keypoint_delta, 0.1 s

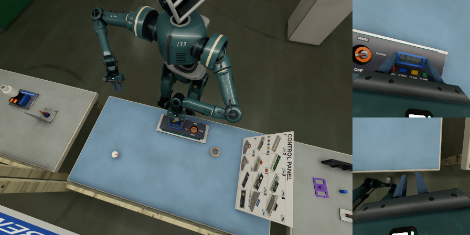R -419 947 617, -4 94 -34, -100 -1 9, 24. L -30 993 371, -11 91 -39, -96 0 26, 71. Base. Camera 1873, -2 92 39, 100 2 0

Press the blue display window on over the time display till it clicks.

R499500498501501501501501501 L501513499509503503494503507 B500500500
